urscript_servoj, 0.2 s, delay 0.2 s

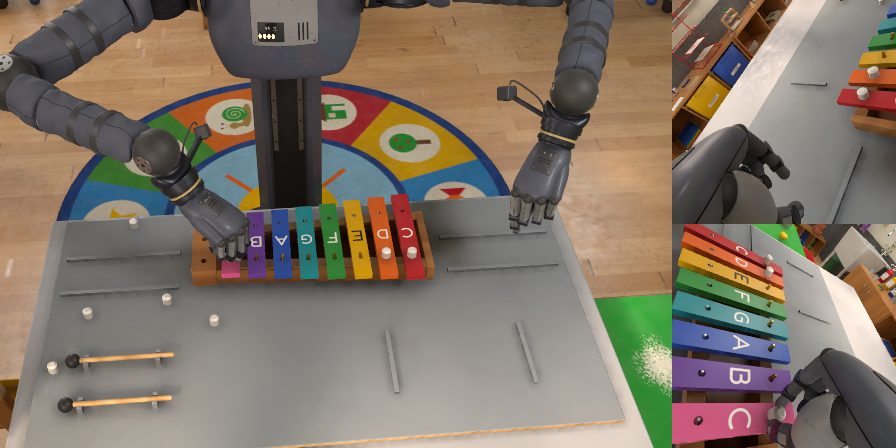R joints 77 49 -84 108 82 -52 -3, 511 -110 78, 0 0 -100, 49 87 0, 4, tips 15 33 125, 15 60 126, 6 43 71, -10 41 63, -21 40 57. L joints 107 79 -110 102 101 -50 -14, 522 375 140, 0 0 -100, -84 55 0, 14, tips 15 -27 124, 15 -68 126, 6 -43 74, -10 -40 66, -22 -39 59. Torso joints 633. Camera 1476 -10 1104, -70 6 -71, 7 100 1
servoj([1.3360, 0.8594, -1.4729, 1.8850, 1.4343, -0.8993, -0.0557]) # right
rq_move(245) # right
set_thumb([0.015, 0.033, 0.125]) # right
set_index([0.015, 0.060, 0.126]) # right
set_middle([0.006, 0.043, 0.071]) # right
set_ring([-0.010, 0.041, 0.063]) # right
set_little([-0.021, 0.040, 0.057]) # right
servoj([1.8721, 1.3793, -1.9217, 1.7861, 1.7596, -0.8761, -0.2434]) # left
rq_move(218) # left
set_thumb([0.015, -0.027, 0.124]) # left
set_index([0.015, -0.068, 0.126]) # left
set_middle([0.006, -0.043, 0.074]) # left
set_ring([-0.010, -0.040, 0.066]) # left
set_little([-0.022, -0.039, 0.059]) # left
set_torso([0.633])

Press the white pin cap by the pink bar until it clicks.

servoj([1.3501, 0.9087, -1.4407, 1.8646, 1.5264, -0.9292, -0.1630]) # right
rq_move(249) # right
set_thumb([0.015, 0.033, 0.124]) # right
set_index([0.015, 0.061, 0.126]) # right
servoj([1.8728, 1.3790, -1.9218, 1.7883, 1.7571, -0.8762, -0.2402]) # left
set_little([-0.021, -0.039, 0.059]) # left
